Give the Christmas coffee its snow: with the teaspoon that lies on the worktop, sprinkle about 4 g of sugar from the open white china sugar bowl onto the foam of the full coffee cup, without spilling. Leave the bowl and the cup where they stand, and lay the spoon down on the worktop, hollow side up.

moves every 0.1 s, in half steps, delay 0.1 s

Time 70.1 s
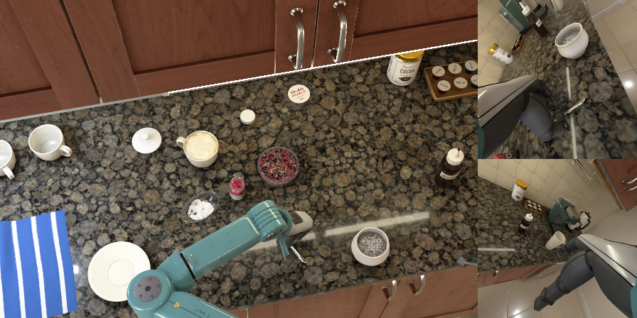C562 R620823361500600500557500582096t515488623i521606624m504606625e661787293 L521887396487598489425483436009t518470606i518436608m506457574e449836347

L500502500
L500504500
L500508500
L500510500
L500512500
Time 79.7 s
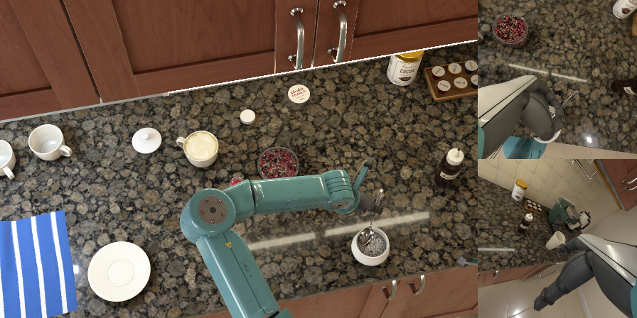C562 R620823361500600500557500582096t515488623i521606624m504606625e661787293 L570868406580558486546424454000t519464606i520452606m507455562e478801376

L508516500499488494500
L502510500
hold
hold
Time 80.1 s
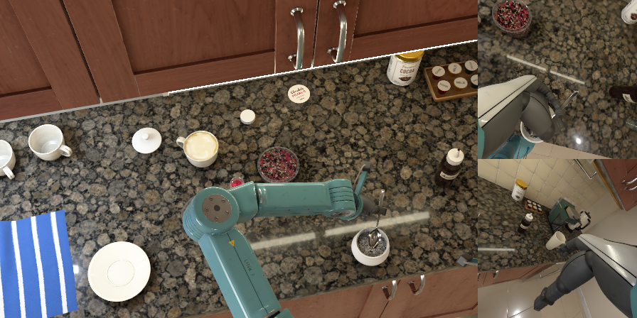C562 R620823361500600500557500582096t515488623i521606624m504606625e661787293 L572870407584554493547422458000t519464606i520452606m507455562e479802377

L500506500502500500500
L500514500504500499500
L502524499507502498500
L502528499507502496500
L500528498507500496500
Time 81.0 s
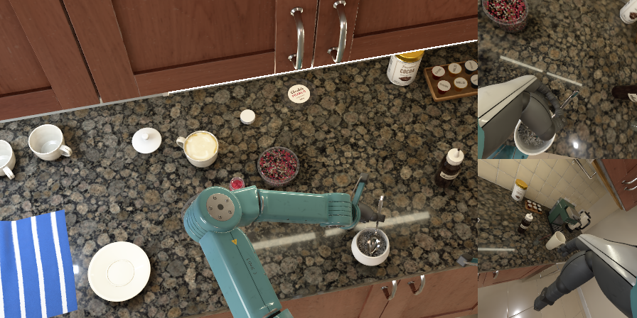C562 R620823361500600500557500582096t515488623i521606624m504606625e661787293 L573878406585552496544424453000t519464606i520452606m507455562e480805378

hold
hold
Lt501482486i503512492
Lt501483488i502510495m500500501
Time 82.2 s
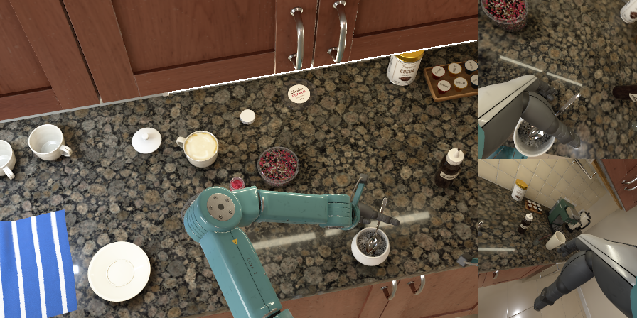C562 R620823361500600500557500582096t515488623i521606624m504606625e661787293 L573878406585552496544424453096t516510624i521395625m504399625e480805378

Li500499500
hold
hold
hold
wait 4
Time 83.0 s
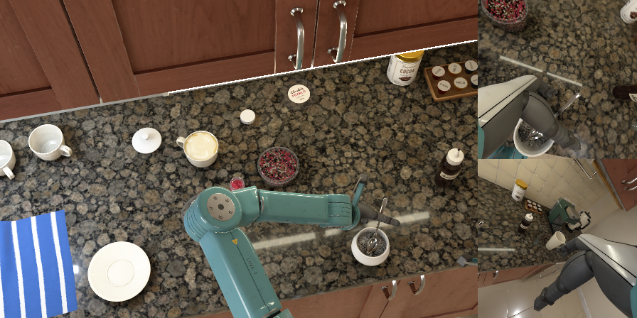C562 R620823361500600500557500582096t515488623i521606624m504606625e661787293 L573878406585552496544424453096t515512623i521396625m504394625e480805378

hold
hold
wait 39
Lt500498501i500501500m500501500
L500500502498500500500t500488502i500506501m500506500
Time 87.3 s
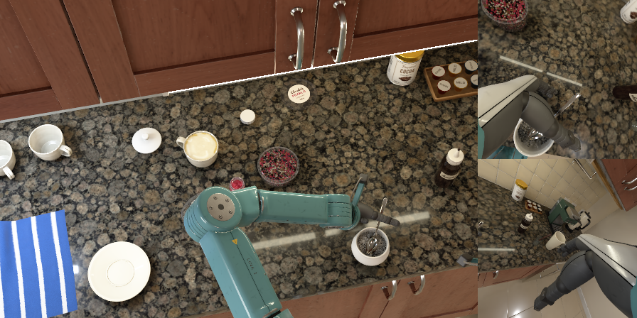C562 R620823361500600500557500582096t515488623i521606624m504606625e661787293 L573878406585552496544424453096t515512623i521397625m504394625e480805378

L501500502497502497500t500483501i500511500m500512500
L501500504495504495500m500512500
L499500506494504492500t500491499i500505498m500512500
L499500506492506492500t500490500i500506499m500512500
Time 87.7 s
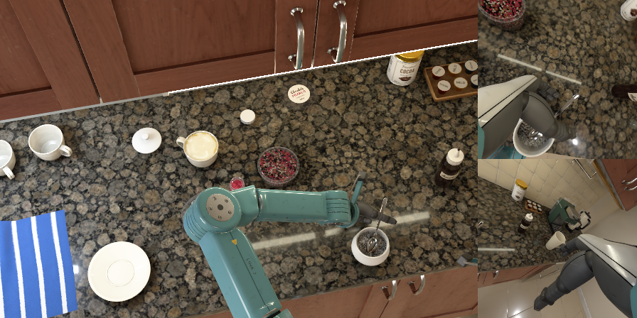C562 R620823361500600500557500582096t515488623i521606624m504606625e661787293 L573878407587549492541421455071t515494624i521409625m504408625e479806378

L500500508490506491500t500486500i500511500m500512500e500502500
L502500509490506491500t500486500i500513500m500512500e500500500
L500500508490506489500t500489500i500512500m500512500e502502500
L501500506490506489500t500492500i500512500m500512500e498504500
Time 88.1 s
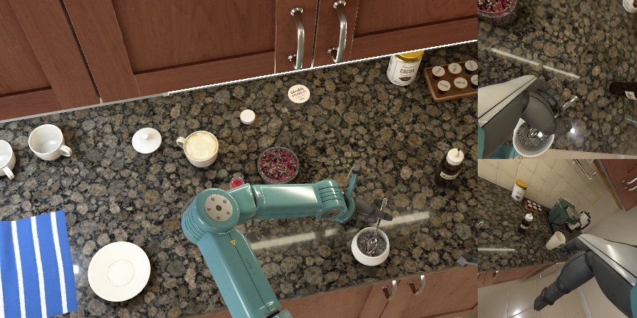C562 R620824361500600500557500582096t515488623i521606624m504606625e661787293 L573878408589542485533415459041t515479624i521423625m504423625e478806378

L500498508490506489500t500499500i500502500m500501500
L500500508490506491500t501486497i500510498m500504499
L500500508490506491500t500498500i500504500m500504500e503512503
L502500509490506491500t501492498i500507499m500505499e501508502
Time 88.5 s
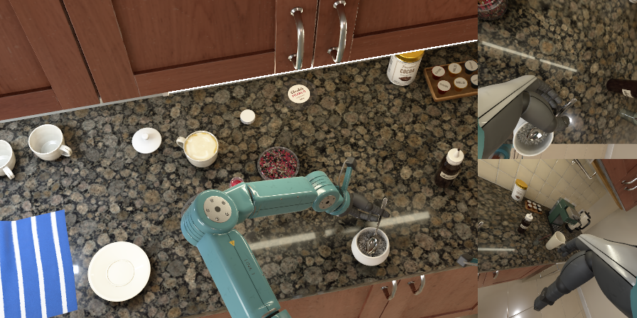C562 R620824361500600500557500582096t515488623i521606624m504606625e661787293 L573877410591534478525410464023t516470623i521432624m504430625e478809378

L502500509490506489500t502481494i500514497m500509498e501510504
L501500506490506489500t500501500i501500500m500501500
L501498506490506489500t499510502i500495501m500498501
L501500506490508489500i500492502
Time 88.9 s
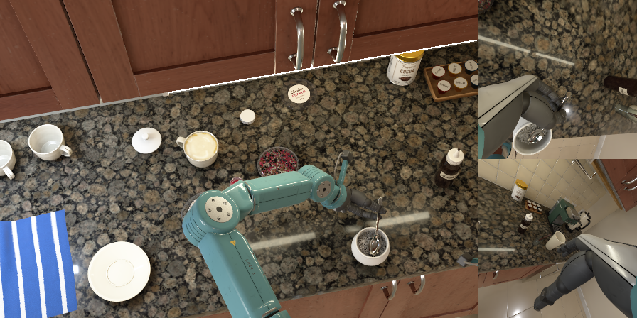C562 R620823361500600500557500582096t515488623i521606624m504606625e661787293 L574877411592526472517406470018t516467623i521436624m504434625e479811379

L500500508490508489500t499507502e509512506
L500500508490506491500e513506507
L502498507492506492500e515500508
L502500507490506489500e518496509
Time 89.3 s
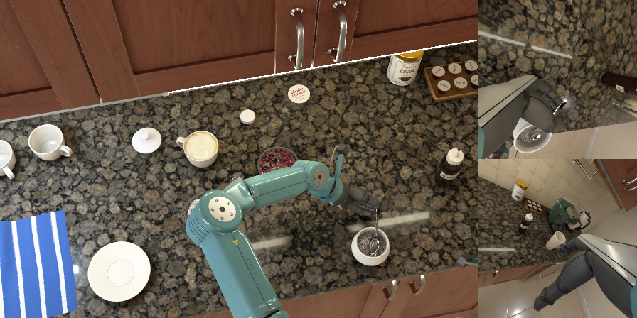C562 R620823361500600500557500582096t515488623i521606624m504606625e661787293 L574876412592517466509403476027t515474624i521432625m504432625e481813380

L500500508490506489500
L500500508492504492500e518498509
L501500504493504494500e518498509
L501496502495504495500
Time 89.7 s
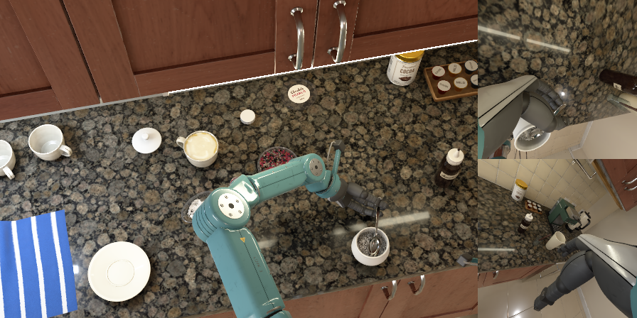C562 R620823361500600500557500582096t515488623i521606624m504606625e661787293 L574876414592509462502402482027t515474624i521432625m504432625e484813382

hold
hold
hold
hold
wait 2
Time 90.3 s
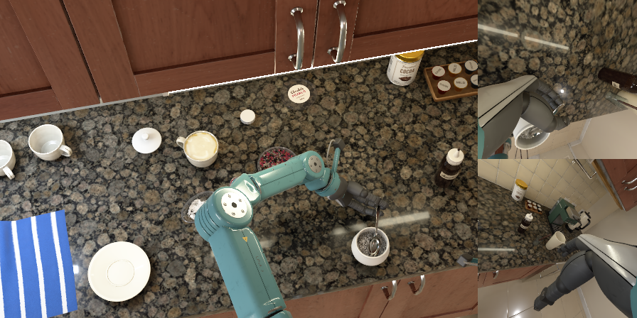C562 R620823361500600500557500582096t515488623i521606624m504606625e661787293 L574876414592507461501401483027t515474624i521432625m504432625e485813382

hold
hold
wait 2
L498500500500498500500
L498500500502496500500
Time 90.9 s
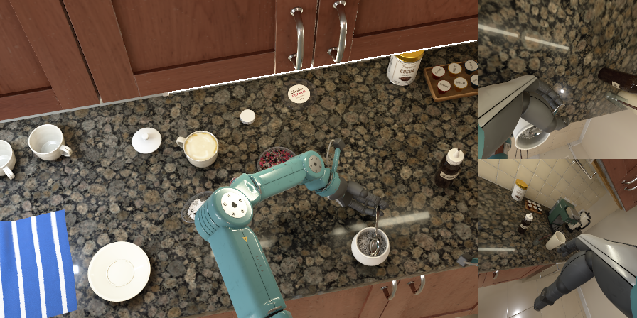C562 R620823361500600500557500582096t515488623i521606624m504606625e661787293 L574876414592507461501401483027t515474624i521432625m504432625e484813382

L496498501502492500500
L494498501502488500500
L492500500502486499500
L490500500502486499500
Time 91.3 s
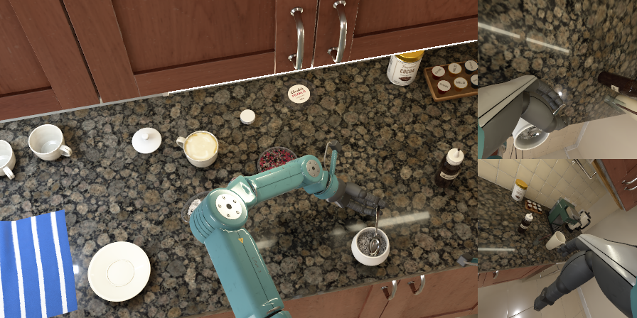C562 R620823361500600500557500582096t515488623i521606624m504606625e661787293 L573876414595508468502402481027t515474625i521432625m504432625e481812380

L490498498502486500500
L492498498502488500500
L496498499502490500500
L496500499502494500500
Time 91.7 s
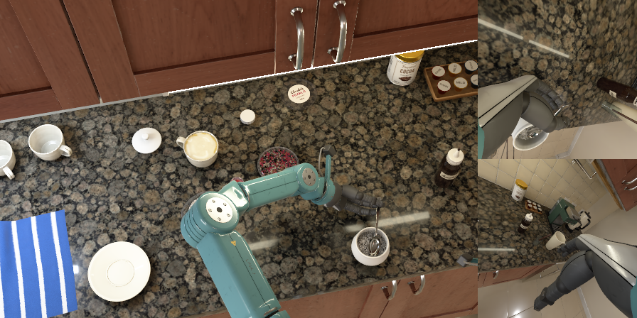C562 R620823361500600500557500582096t515488623i521606624m504606625e661787293 L571875414597508477504402480027t515474625i521432625m504432625e477811378

hold
L500500500
hold
hold
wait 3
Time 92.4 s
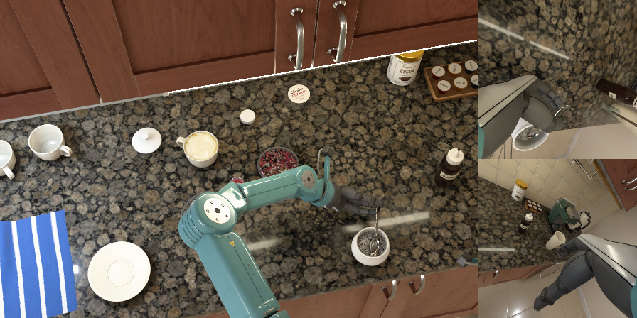C562 R620823361500600500557500582096t515488623i521606624m504606625e661787293 L571875414597509478504402480027t515474624i521432625m504432625e477811378

hold
Lt500496500i500501500m500502500
Lt500494500i500504500m500504500
Lt500494500m500504500
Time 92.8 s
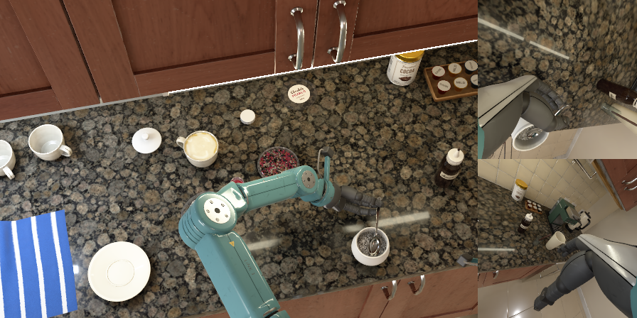C562 R620823361500600500557500582096t515488623i521606624m504606625e661787293 L571875414597509478504402480022t515471625i521434625m504434625e477811378

Lt500495500i500504500m500505500
Lt500495500i500504500m500505500
Lt500495500i500504500m500505500
Lt500495500i500505500m500505500
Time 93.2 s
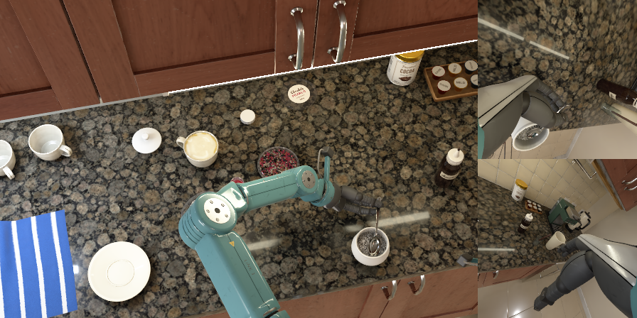C562 R620823361500600500557500582096t515488623i521606624m504606625e661787293 L571875414597509478504402480012t515466625i521438625m504439625e477811378

Lt500495500i500505500m500505500
Lt500495500i500505500m500505500
Lt500495500i500505500m500505500
Li500505500m500503500
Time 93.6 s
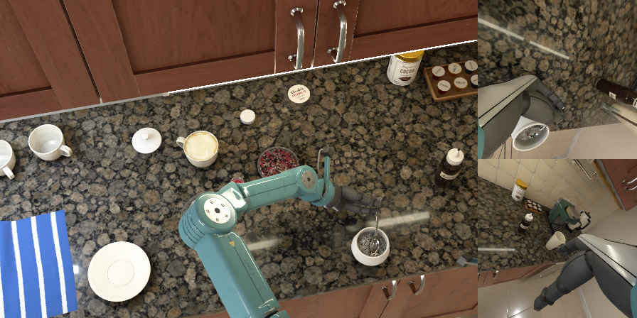C562 R620823361500600500557500582096t515488623i521606624m504606625e661787293 L571875414597509478504402480000t515460625i521445626m504445626e477811378

Lt500498499i500503500m500501499
Lt501484494i499508496m500505497
Lt504470486i499516492m500509495
Lt506461478i498523487m501513493
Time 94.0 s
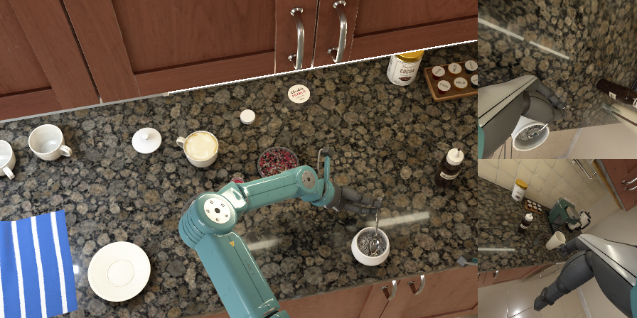C562 R620823361500600500557500582096t515488623i521606624m504606625e661787293 L571875414597509478504402480000t515458624i521447625m504446625e477811378

hold
Li496523487m501514492
Lt505464479
hold
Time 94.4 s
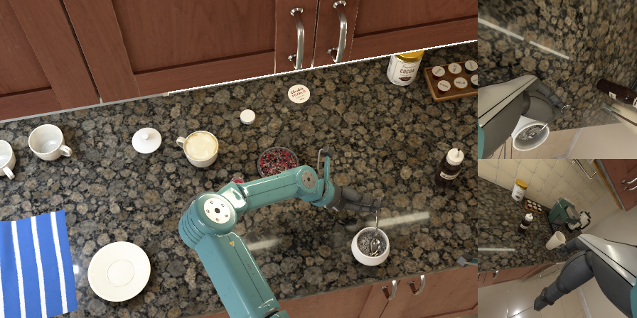C562 R620823361500600500557500582096t515488623i521606624m504606625e661787293 L571875414597509478504402480000t516457624i522447625m509446625e477811378

hold
hold
hold
hold
hold
hold
Lt506463478m496514492
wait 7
Lt506463478m496515491
hold
hold
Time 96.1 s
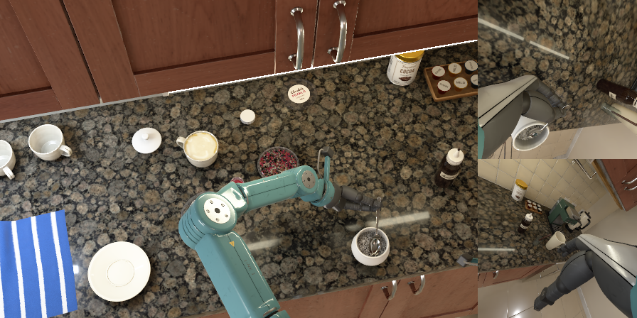C562 R620823361500600500557500582096t515488623i521606624m504606625e661787293 L571875414597509478504402480000t516457624i522447625m507446625e477811378

Lt507463478m499514492
hold
hold
hold
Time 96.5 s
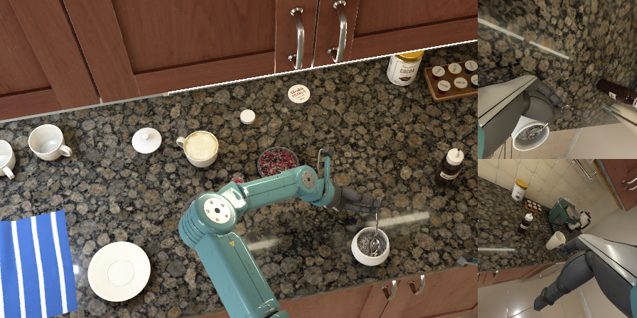C562 R620823361500600500557500582096t515488623i521606624m504606625e661787293 L571875414597509478504402480000t516457624i522447625m506446625e477811378

hold
L498490500509500498500
L496480499517500496500
L495472497526500496500
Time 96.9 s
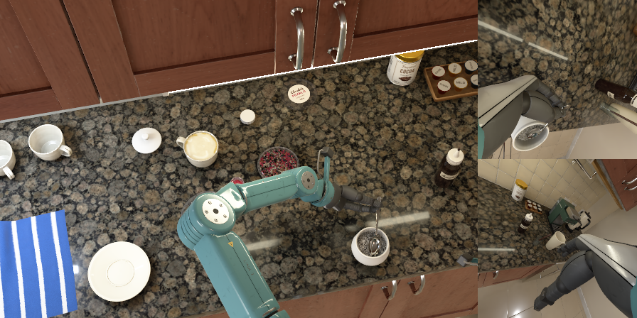C562 R620824361500600500557500582096t515488623i521606624m504606625e661787293 L571874414597509478503403476000t516457624i522447625m506446625e476811377

L494466492532500495500
L494464490536500495500
L495464488536500495500
L495466486539500493500
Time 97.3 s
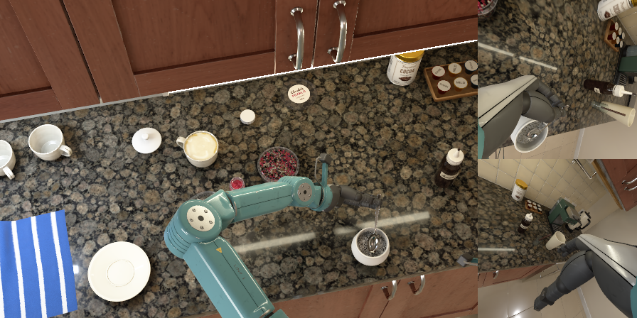C562 R620823361500600500557500582096t515488623i521606624m504606625e661787293 L570866412598511481500413451000t516457624i522447625m506446625e468809372

L496466484541502492500
L496470483545502493500
L497476481547500493500
L497484481538500495500e505470495
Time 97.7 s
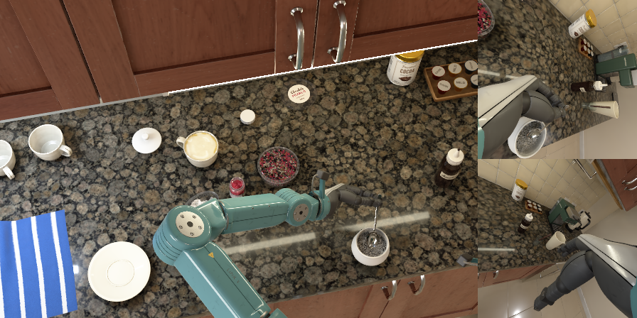C562 R620823361500600500557500582096t515488623i521606624m504606625e661787293 L569860409598511484495434425000t516457624i522447625m506446625e466803368

L498496485528500496500e502490499
L497510489e503504503
L498520491498500500500
L499524496487500501500
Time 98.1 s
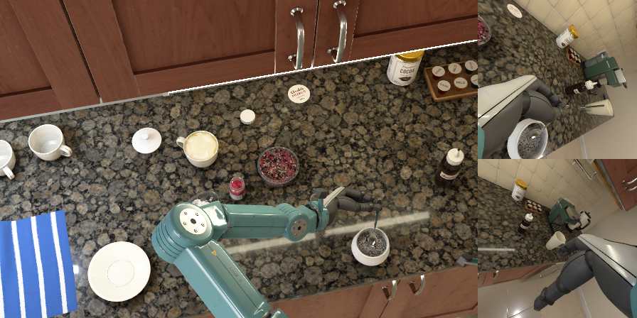C562 R620823361500600500557500582096t515488623i521606624m504606625e661787293 L568861407598511485494443418000t516457624i522447625m506446625e466802368

L499524498483500502500
L500524500479500503500
L499524504476500504500t508463478m499514493
L501524504472500505500
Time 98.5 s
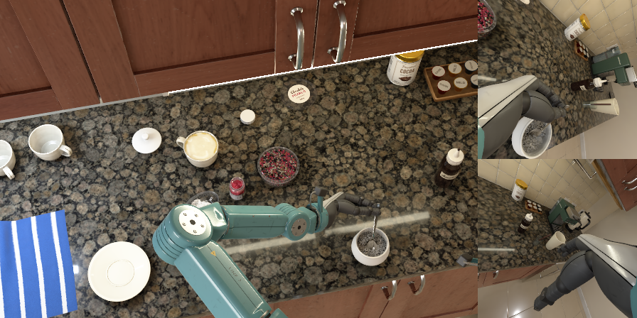C562 R620823361500600500557500582096t515488623i521606624m504606625e661787293 L568865406598511484495433426000t516457624i522447625m506446625e466805369

L501522504470500505500
L501520506470500505500m502511495
L500514508472498505500
L500502508477498503500
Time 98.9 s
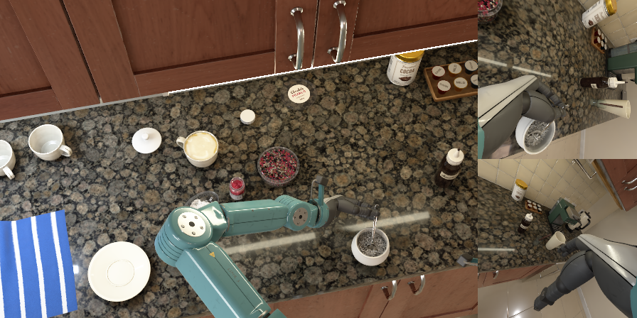C562 R620823361500600500557500582096t515488623i521606624m504606625e661787293 L568870408598511482499417444000t516457624i522447625m503446625e466811370

L502492507483500502500
L501486506489498501500i497524487m501512493
L498484508491496502500
L498488508489496501500
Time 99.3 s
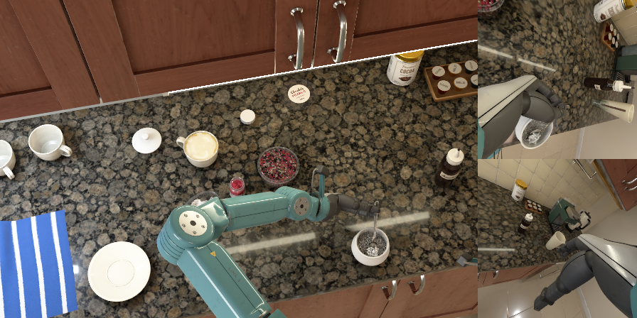C562 R620823361500600500557500582096t515488623i521606624m504606625e661787293 L568868409598510482500412452000t516457624i522447625m502447625e466809370

L498496510483496502500m503511495
L499506514477494503500
L498512516470494503500
L497516514468494503500t507464479m502513493
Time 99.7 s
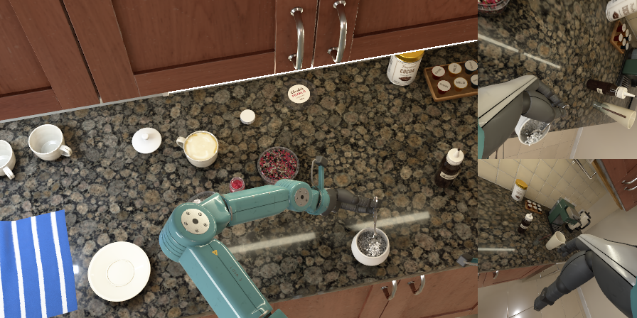C562 R620823361500600500557500582096t515488623i521606624m504606625e661787293 L568868412598509484503406467000t516457624i522447625m504446626e469809372

L497518514468494503500
L495514511471492501500
L496512509473492502500m499514492
L494510507473492502500
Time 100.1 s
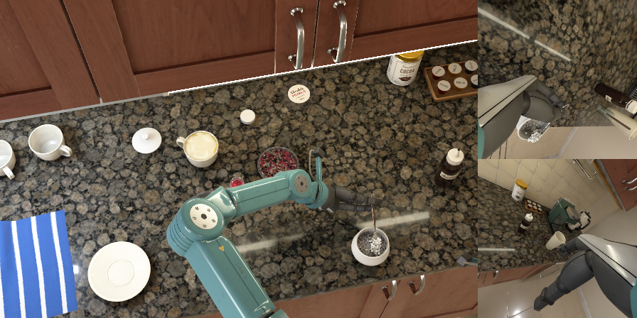C562 R620823361500600500557500582096t515488623i521606624m504606625e661787293 L567871414599507488506401488000t517457624i522447625m507446625e472810374

L493510504473492502500
L493510502473492500500
L493510502473492500500
L496508501477494501500
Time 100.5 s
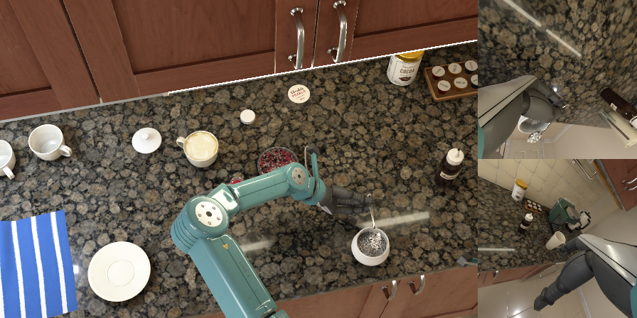C562 R620823361500600500557500582096t515488623i521606624m504606625e661787293 L566873415600505492506401509000t517457624i522447625m506446625e474810376

L498506500484496500500
L498504500492498500500
hold
hold
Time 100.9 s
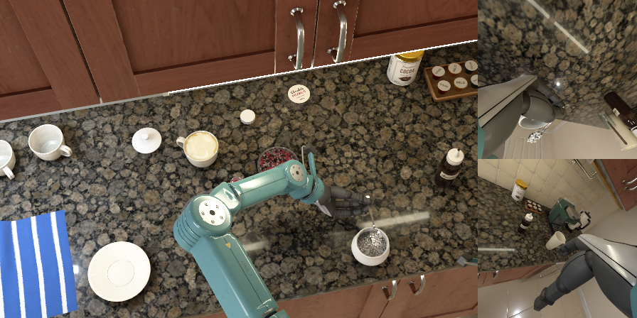C562 R620823361500600500557500582096t515488623i521606624m504606625e661787293 L565874415600505494506402516000t517457624i522447625m506446625e474811376

hold
hold
L500494502508500500500
L499488504518500500500
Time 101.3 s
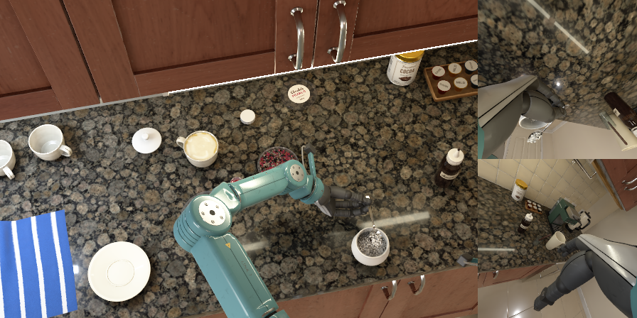C562 R620824361500600500557500582096t515488623i521606624m504606625e661787293 L565874415600505494506401514000t517457624i522447625m506446625e474811376

L499480504529502501500
L500478502534502502500
L498476500538502503500
L499476498539502501500
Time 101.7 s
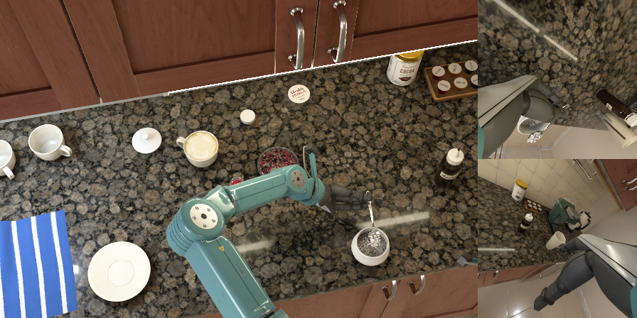C562 R620823361500600500557500582096t515488623i521606624m504606625e661787293 L565870416600507494507400494000t517457624i522447625m506446625e471809374

L499480496537502501500
L499484494534500502500
L502484492531500501500
L502486490529500501500
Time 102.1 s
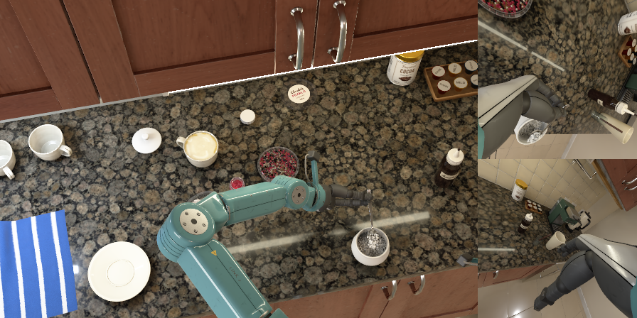C562 R620823361500600500557500582096t515488623i521606624m504606625e661787293 L565867415599510496508406468000t517457624i522447625m506446625e467807370

L500488490525500500500
L500488492522500501500
L500490492518500502500
L501492494514500501500
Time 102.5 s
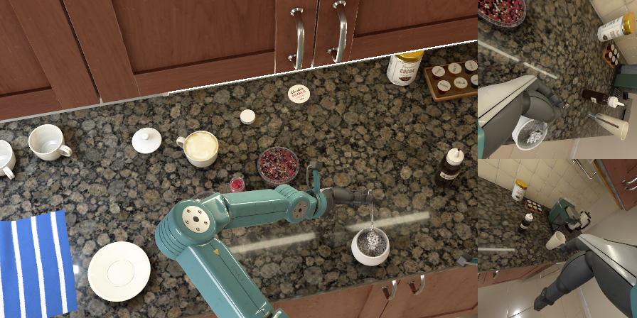C562 R620823361500600500557500582096t515488623i521606624m504606625e661787293 L565864413599512498509414451000t517457624i522447625m506446625e469798369

L501496496
L500500500500500500500
L499504504488500499500
L500510510478500499500
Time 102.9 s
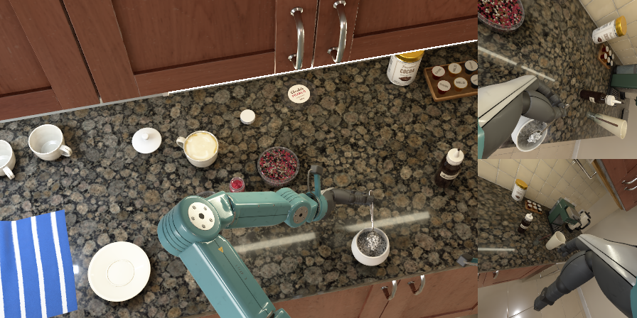C562 R620823361500600500557500582096t515488623i521606624m504606625e661787293 L565863413599512498509414450000t517457624i522447625m506446625e469797369

L499516512471500499500
L497518514467500498500
L497518512466500498500
L498518508467500498500
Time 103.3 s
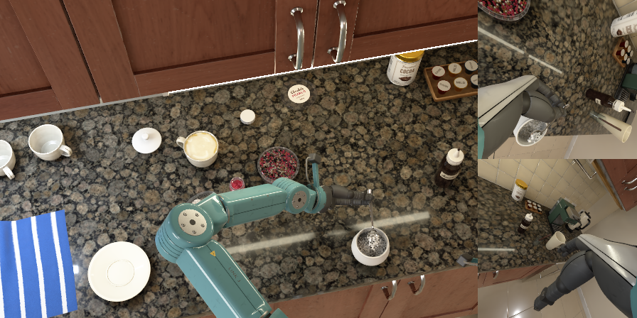C562 R620823361500600500557500582096t515488623i521606624m504606625e661787293 L565867415599510495508405471000t517457624i522447625m506446625e466808370

L501518506467500498500
L501518504467498498500
L500520502465500500500
L500520500467500498500
